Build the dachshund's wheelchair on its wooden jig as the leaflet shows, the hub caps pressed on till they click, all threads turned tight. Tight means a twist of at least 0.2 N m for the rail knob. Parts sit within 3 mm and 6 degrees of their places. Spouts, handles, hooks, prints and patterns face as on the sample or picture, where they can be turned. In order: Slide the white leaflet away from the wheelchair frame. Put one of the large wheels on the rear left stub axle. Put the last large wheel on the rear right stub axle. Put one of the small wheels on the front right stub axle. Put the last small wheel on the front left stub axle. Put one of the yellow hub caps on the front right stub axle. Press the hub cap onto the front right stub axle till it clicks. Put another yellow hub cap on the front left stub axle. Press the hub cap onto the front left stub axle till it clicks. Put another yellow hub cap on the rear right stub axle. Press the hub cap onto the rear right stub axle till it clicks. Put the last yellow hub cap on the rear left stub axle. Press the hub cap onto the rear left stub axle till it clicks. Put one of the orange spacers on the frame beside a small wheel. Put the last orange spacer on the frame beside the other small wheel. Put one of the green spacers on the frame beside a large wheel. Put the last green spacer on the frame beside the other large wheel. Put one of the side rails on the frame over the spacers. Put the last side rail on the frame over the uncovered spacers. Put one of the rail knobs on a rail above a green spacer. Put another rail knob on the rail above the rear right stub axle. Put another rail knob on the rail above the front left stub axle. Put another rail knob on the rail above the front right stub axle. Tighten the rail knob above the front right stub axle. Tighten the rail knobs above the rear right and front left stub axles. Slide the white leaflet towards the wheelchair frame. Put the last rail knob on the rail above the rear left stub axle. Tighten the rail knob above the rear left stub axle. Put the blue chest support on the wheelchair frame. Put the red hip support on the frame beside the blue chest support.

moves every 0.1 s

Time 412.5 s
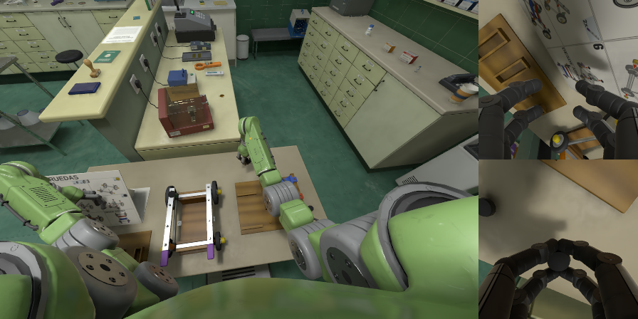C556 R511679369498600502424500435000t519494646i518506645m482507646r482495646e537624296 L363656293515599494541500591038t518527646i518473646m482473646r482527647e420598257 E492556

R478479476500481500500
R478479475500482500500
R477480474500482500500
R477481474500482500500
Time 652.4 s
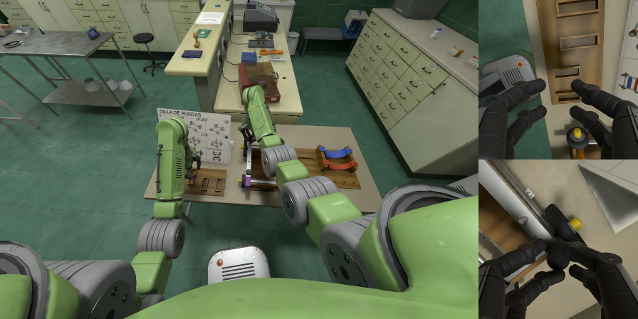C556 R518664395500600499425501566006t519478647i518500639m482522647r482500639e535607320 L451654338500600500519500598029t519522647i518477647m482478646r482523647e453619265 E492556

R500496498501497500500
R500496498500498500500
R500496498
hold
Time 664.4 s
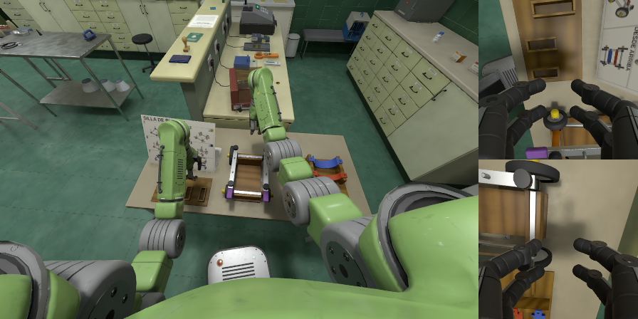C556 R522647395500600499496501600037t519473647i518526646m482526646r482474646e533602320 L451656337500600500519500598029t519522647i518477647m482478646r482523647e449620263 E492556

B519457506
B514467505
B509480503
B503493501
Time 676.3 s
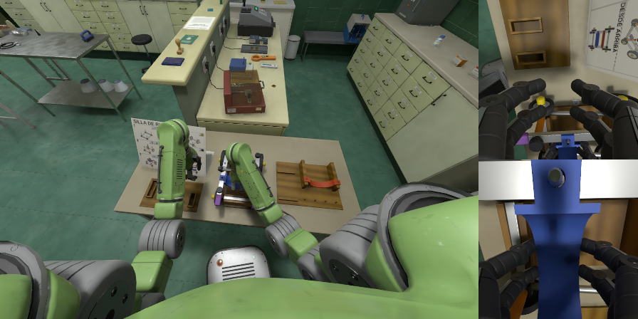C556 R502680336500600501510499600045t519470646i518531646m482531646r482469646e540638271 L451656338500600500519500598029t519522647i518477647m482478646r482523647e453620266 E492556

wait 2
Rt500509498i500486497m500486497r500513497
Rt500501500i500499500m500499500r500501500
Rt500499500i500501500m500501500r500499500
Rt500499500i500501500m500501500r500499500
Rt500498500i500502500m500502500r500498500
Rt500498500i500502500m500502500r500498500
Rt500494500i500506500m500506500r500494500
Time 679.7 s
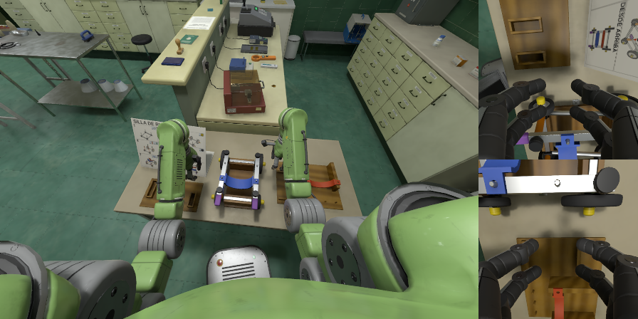C556 R550658353498600496509504600044t519470647i518530647m482530647r482470646e551620282 L451656338500600500519500598029t519522647i518477647m482478646r482523647e453620265 E492556

R552510500
R551512498
R550514496
R550516493
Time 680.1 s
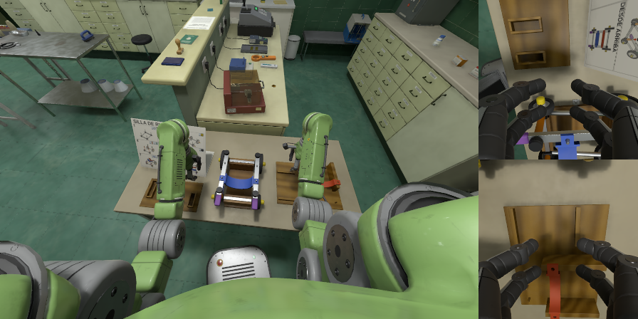C556 R573664352498600496509504600045t519470647i518530647m482530647r482470646e558623282 L451656338500600500519500598029t519522647i518477647m482478646r482523647e452620265 E492556

R549517492501500499500
R547519490502500499500
R546521488
R545522488502500498500
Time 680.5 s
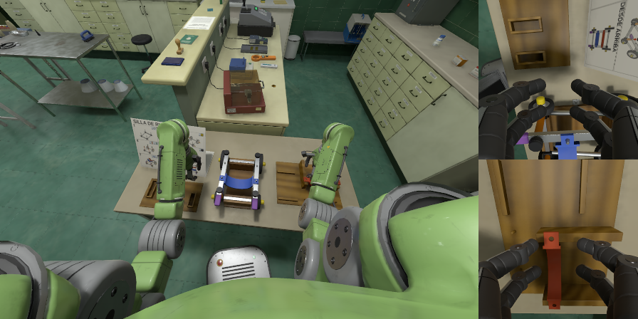C556 R594672349498600498509502600045t519470647i518530647m482530647r482470646e564627282 L451656338500600500519500598029t519522647i518477647m482478646r482523647e452620265 E492556

R541522488
R534521488
R523518490
R512513494
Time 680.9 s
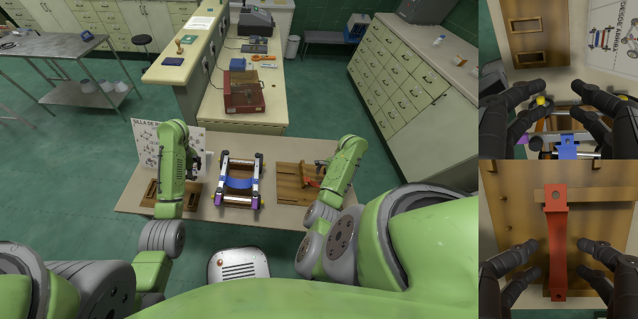C556 R610682344499600499509501600045t519470647i518530647m482530647r482470646e569630281 L451656338500600500519500598029t519522647i518477647m482478646r482523647e452620265 E492556

R504506497
R500501499501500499500
hold
hold
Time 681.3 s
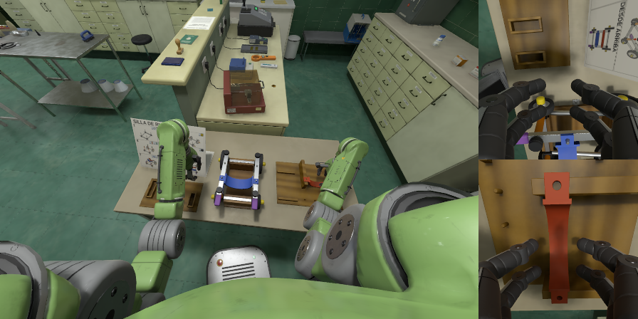C556 R611684344500600500509500600045t519470647i518530647m482530647r482470646e569631280 L451656338500600500519500598029t519522647i518477647m482478646r482523647e452620265 E492556

hold
hold
R499510499
R498521499500501500500
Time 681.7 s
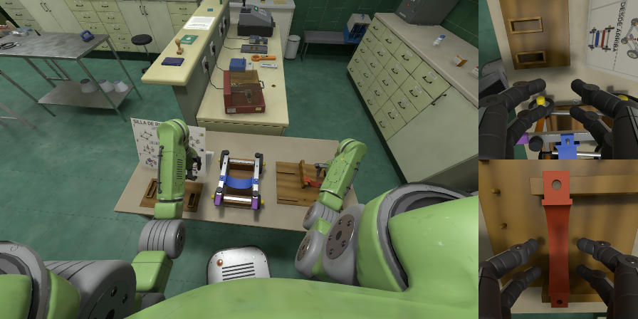C556 R611687344500600500509500600045t519470647i518530647m482530647r482470646e569632280 L451656338500600500519500598029t519522647i518477647m482478646r482523647e452620265 E492556

R498527499
R499528499
R499522499
R499513499
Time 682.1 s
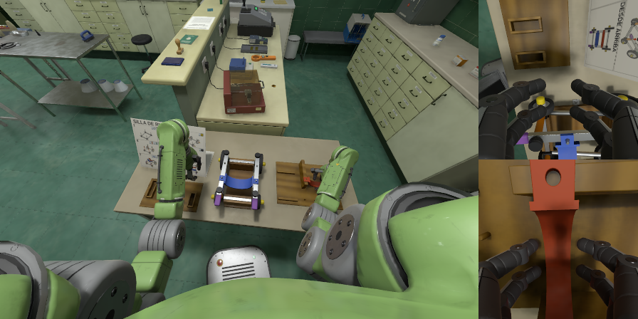C556 R611698344500600499510501599045t519470647i518530647m482530647r482470646e569634280 L451656338500600500519500598029t519522647i518477647m482478646r482523647e452620265 E492556

R499505498
hold
R499499499
Rt500504500i500497500m500497500r500503500
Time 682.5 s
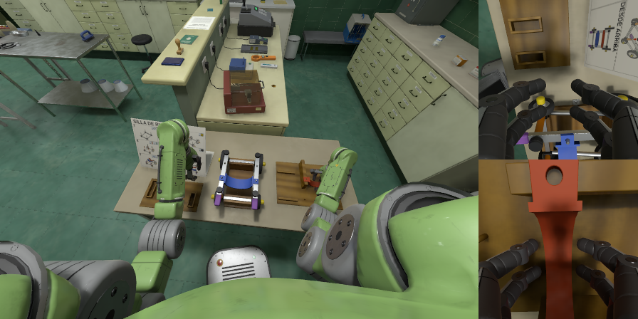C556 R611699344500600500510500600044t519470647i518530647m482530647r482470646e569635279 L451656338500600500519500598029t519522647i518477647m482478646r482523647e452620265 E492556

Rt500509500i500491500m500491500r500508500
Rt500512500i500488500m500488500r500512500
Rt500505498i500493498m500493498r500507498
Rt500511496i500485495m500485495r500515495
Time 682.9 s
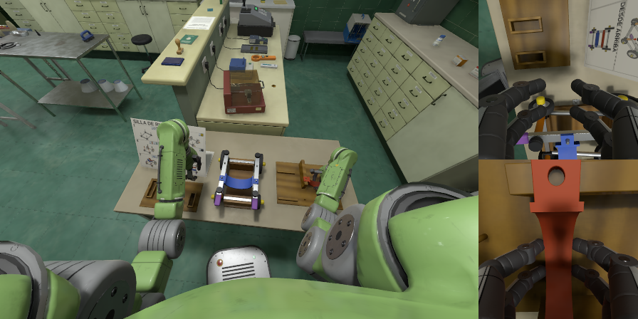C556 R611699344500600500510500600029t519478647i518523647m482522646r482477646e568635279 L451656338500600500519500598029t519522647i518477647m482478646r482523647e452620265 E492556

Rt500517493i500476490m500476490r500523491
Rt500518493i500475490m500475490r500525490
hold
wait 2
R500490499
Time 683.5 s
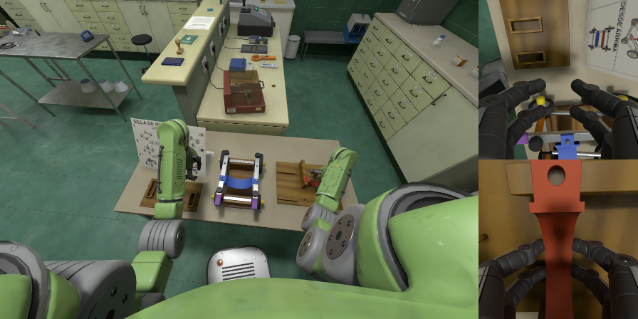C556 R611699344500600500510500600026t519479646i518522646m482521646r482479646e568635279 L451656338500600500519500598029t519522647i518477647m482478646r482523647e452620265 E492556

R499479501
R493469507
R486464513
R475464515
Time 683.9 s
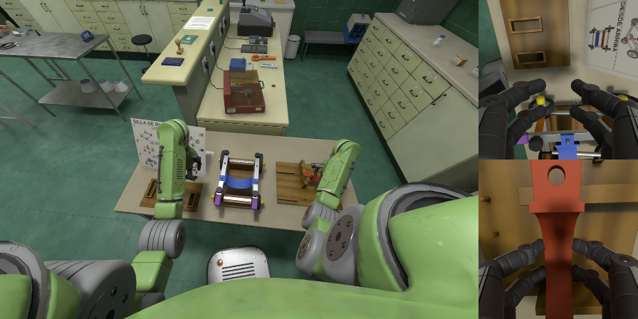C556 R608687347500600500510500599026t519479646i518522646m482521646r482479646e568632281 L451656338500600500519500598029t519522647i518477647m482478646r482523647e452620265 E492556

R464467514
R457470510499500501500
R454472507
R452475504
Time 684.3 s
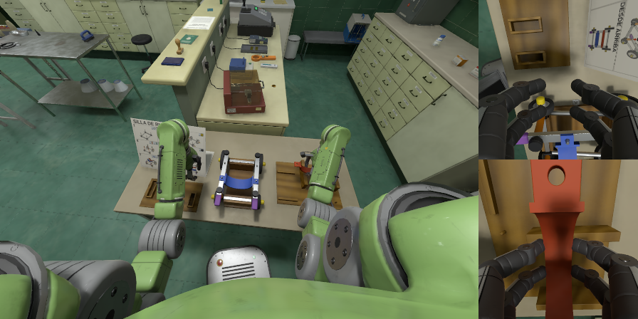C556 R590674352500600499510501599026t519479646i518522646m482521646r482479646e563629283 L451656338500600500519500598029t519522647i518477647m482478646r482523647e452620265 E492556

R451476502
R451478501
R451480501
R450482500
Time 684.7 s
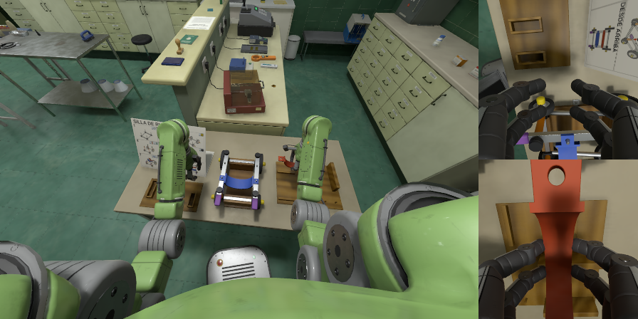C556 R569664354500600500510500599026t519479646i518522646m482521646r482479646e556626282 L451656338500600500519500598029t519522647i518477647m482478646r482523647e452620265 E492556

R449484499
R448486499
R448488499
R448491499
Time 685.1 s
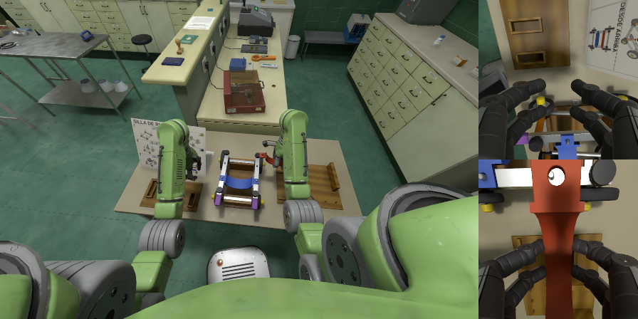C556 R546658353500600499510501599026t519479646i518522646m482521646r482479646e549623282 L451656338500600500519500598029t519522647i518477647m482478646r482523647e452620265 E492556

R448495499
R447499500
R447504501
R450512503501500500500
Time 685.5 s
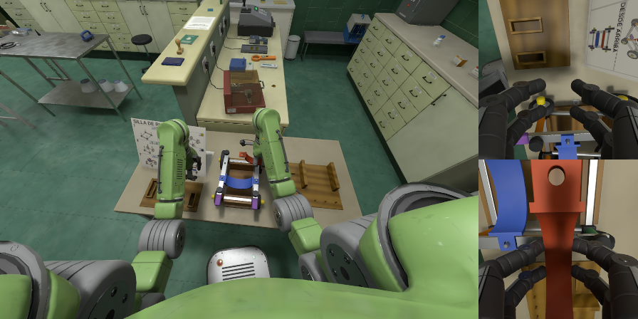C556 R523658354500600499510501599026t519479646i518522646m482521646r482479646e542623285 L451656338500600500519500598029t519522647i518477647m482478646r482523647e453620265 E492556

R454519504
R463526505
R474529505501500501500
R486526503
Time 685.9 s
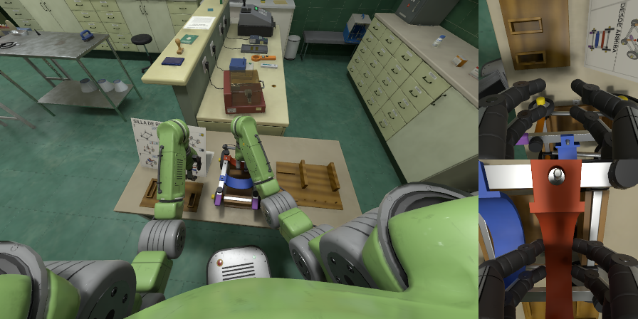C556 R506669356501600499510501599026t519479646i518522646m482521646r482479646e535630288 L451656338500600500519500598029t519522647i518477647m482478646r482523647e453620265 E492556

R495519501
R500509499
R502502499
R502500499
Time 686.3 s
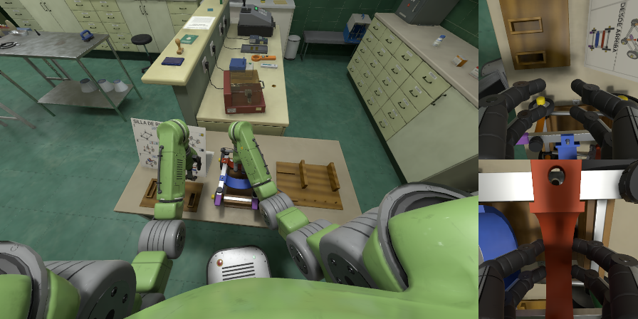C556 R505674356500600500510500599026t519479646i518522646m482521646r482479646e535632288 L451656338500600500519500598029t519522647i518477647m482478646r482523647e453620265 E492556

hold
hold
hold
R501500499
R501501499
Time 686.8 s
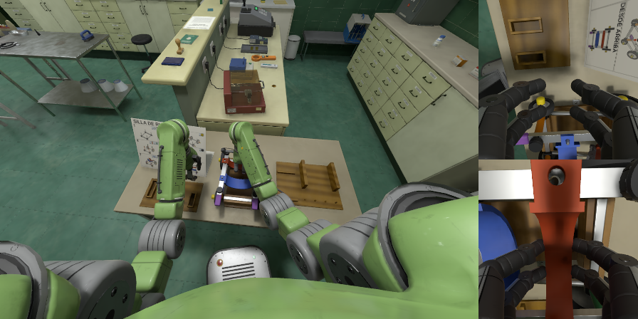C556 R505674356500600500510500599026t519479646i518522646m482521646r482479646e535632288 L451656338500600500519500598029t519522647i518477647m482478646r482523647e453620265 E492556

R501502499
R501502499500499501500
R500502499
R500503499
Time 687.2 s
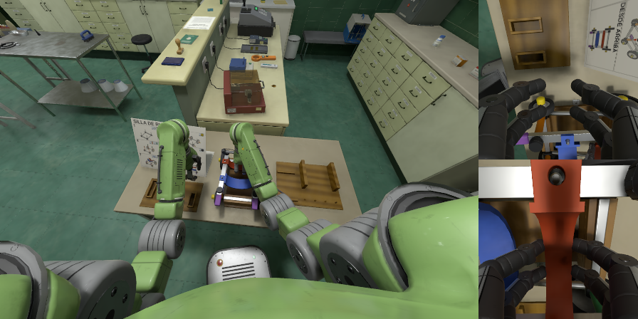C556 R505676356500600500509500600026t519479646i518522646m482521646r482479646e535633288 L451656338500600500519500598029t519522647i518477647m482478646r482523647e453620265 E492556

R500504499
R501505499
R501504499
R500504499501500500500
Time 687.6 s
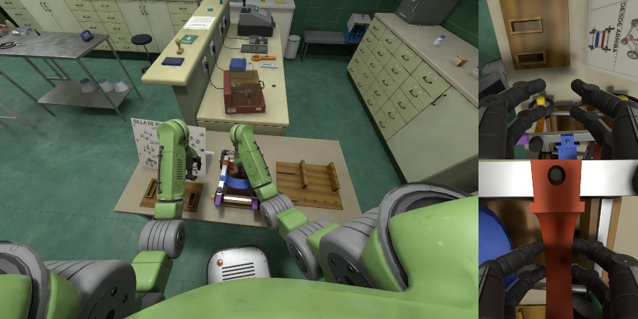C556 R505678356500600500509500600026t519479646i518522646m482521646r482479646e535634287 L451656338500600500519500598029t519522647i518477647m482478646r482523647e453620265 E492556

R500504499
R500504499
R500503499
hold
